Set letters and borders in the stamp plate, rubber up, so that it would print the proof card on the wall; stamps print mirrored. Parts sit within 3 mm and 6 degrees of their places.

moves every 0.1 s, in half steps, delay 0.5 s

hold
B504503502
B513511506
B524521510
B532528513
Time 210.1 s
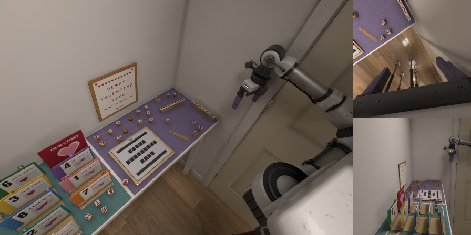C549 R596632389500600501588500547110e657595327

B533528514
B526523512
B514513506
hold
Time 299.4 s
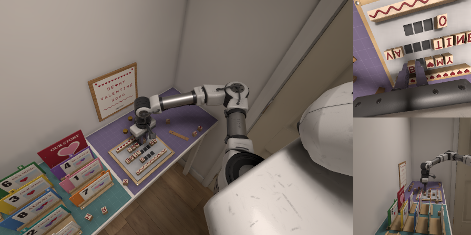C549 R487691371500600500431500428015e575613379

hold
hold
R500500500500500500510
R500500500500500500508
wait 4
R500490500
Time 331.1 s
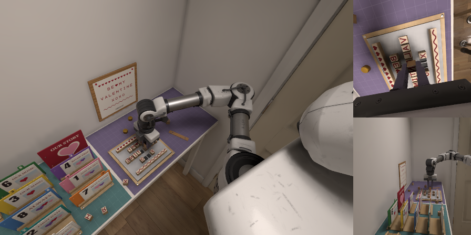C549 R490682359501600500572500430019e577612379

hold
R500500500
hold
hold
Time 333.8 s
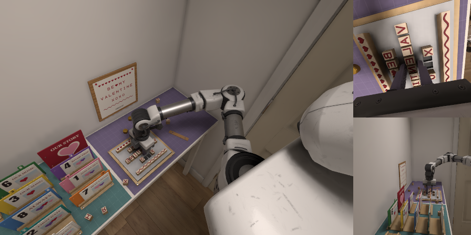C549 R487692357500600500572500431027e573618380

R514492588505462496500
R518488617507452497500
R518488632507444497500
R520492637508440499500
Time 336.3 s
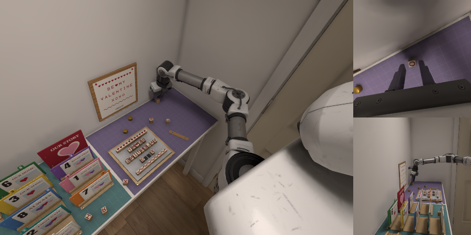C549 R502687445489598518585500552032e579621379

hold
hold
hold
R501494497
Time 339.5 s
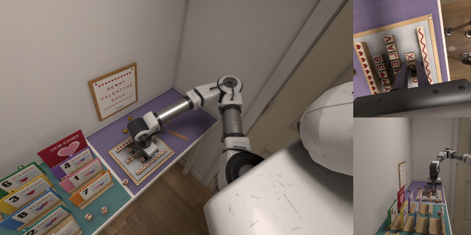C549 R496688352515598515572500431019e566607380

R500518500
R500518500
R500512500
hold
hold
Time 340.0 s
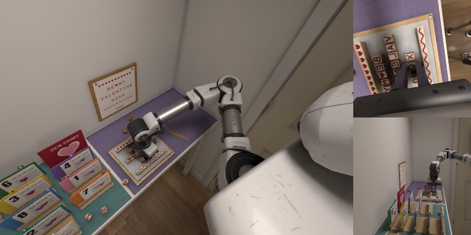C549 R495689352515598515572500431019e566608380

R500502500500500500510
R500502500500500500508
hold
hold
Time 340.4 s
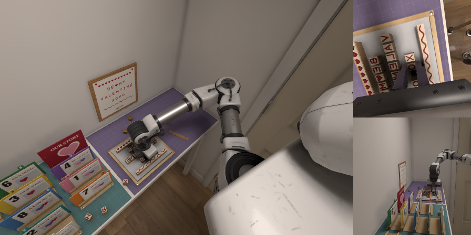C549 R495692352515598515572500430019e565609380

hold
hold
R500484500
R500456500
R500436511498494501505
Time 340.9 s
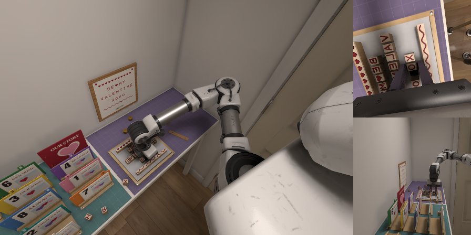C549 R495692352515598515572500430027e565609380

R501432528496482502500
R500446561493464505500
R497468599490444507500
R496488628487428506500
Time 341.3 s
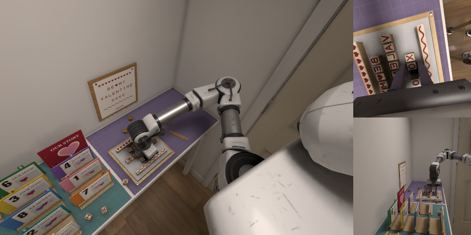C549 R495688352515598515572500430027e566607379

R495498639485418506500
R494510642485418504500
R494530638486420502500
R495546615487432501500
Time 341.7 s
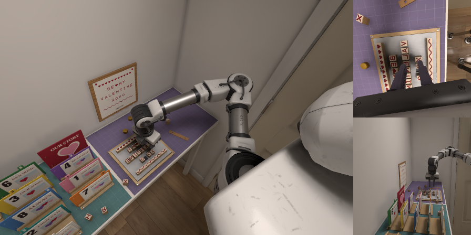C549 R495676364508599513587500450032e577603377

R495550580492452501500
R497542545497472499500
R497524519
R498510505502496499500
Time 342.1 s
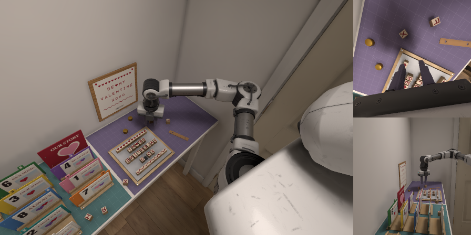C549 R495678390500600506600500499032e584609377

hold
R499502498500500500500
hold
hold
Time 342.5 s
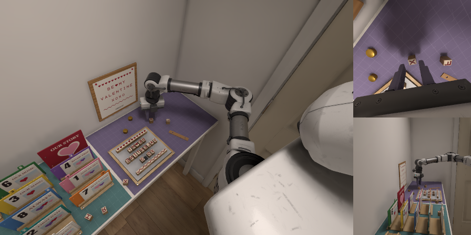C549 R494687405500600500596500529032e580618379

R501516497
R501530497
R500534500
R500526500500500500468
R500514500
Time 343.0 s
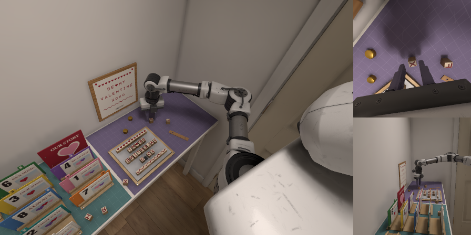C549 R494688405500600500595500530032e580618379

R500504500
hold
hold
hold
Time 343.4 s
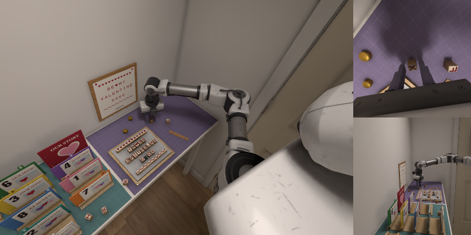C549 R494693405500600500595500530032e580621379

R500496496500502500500
R500472480500510500500
R500446461500522500500
R499436426500540500500
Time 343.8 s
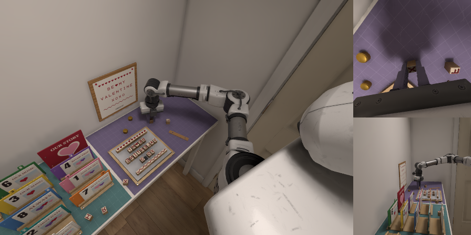C549 R494694405500600500595500530019e580622379

R498446394499558498500
R498470374499568498500e511478495
R498488368499572498500
R497502366497572499500
R496506369498572501500
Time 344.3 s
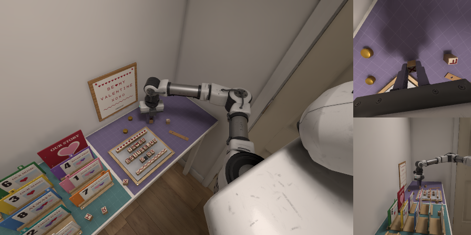C549 R494687399500600500598500519019e582616378

R498510383500564500500
R498510405499552498500
R499506442497532499500
R499506472498516501500
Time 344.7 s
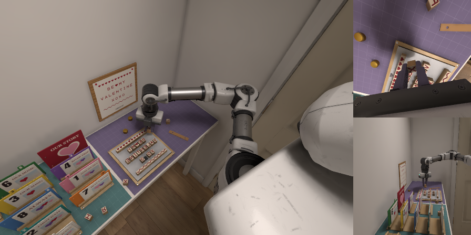C549 R493681373500600501595500470019e582611378

R499522492
R499536498
R498530501
R498514501
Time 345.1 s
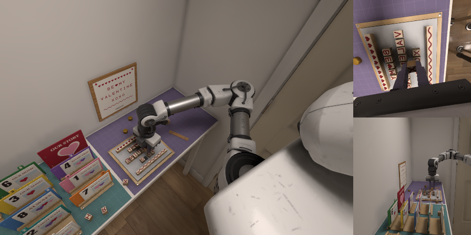C549 R493682352500600501577500436019e578610378

hold
hold
R501500502
hold
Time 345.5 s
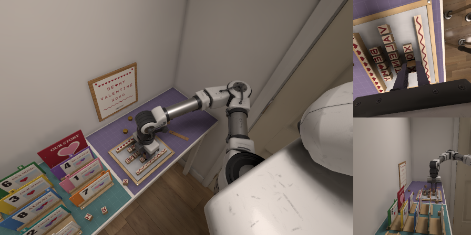C549 R493687349500600500572500431019e576612379

hold
hold
R500508500
R500514500
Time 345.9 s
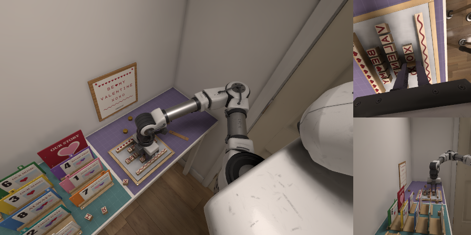C549 R492688349500600500572500431019e576613379

R500518500
R500518500
R500512500
hold
R500502500
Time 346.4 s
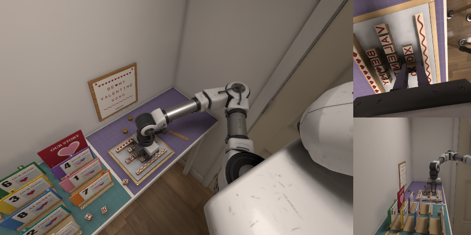C549 R492690349500600500572500431019e576613379

hold
R500502500500500500510
R500502500500500500508
hold
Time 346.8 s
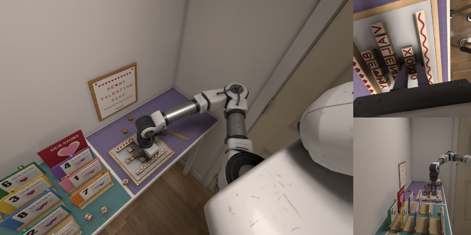C549 R492692349500600500572500431019e575615380

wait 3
R500496500
R500474500
R500448500500500500533
R501426497e508468494
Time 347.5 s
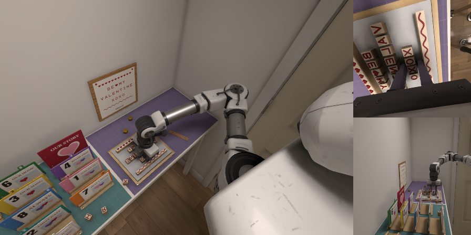C549 R492692349500600500572500431027e575615380

R501414497e508466492
R505406496
R508406492
R512412488
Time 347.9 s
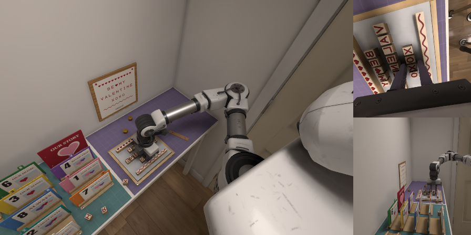C549 R492687349500600500572500431027e576612379

R513424486
R512446488
R509468492
R505486496
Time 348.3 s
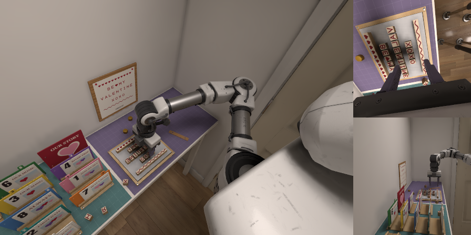C549 R493667348500600500572500431060e579603377

hold
hold
hold
hold
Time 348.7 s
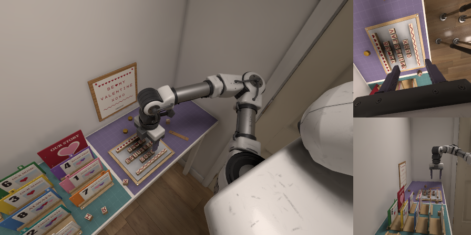C549 R496655346500600500572500431060e581598375

hold
hold
hold
hold
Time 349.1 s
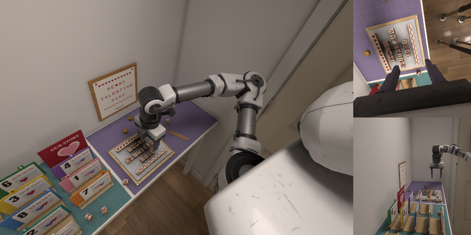C549 R496655345500600500572500431060e581597375

hold
hold
hold
hold
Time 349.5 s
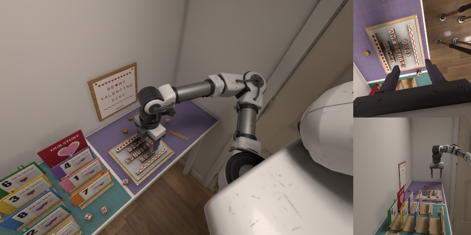C549 R496655345500600500572500431060e581597375

done
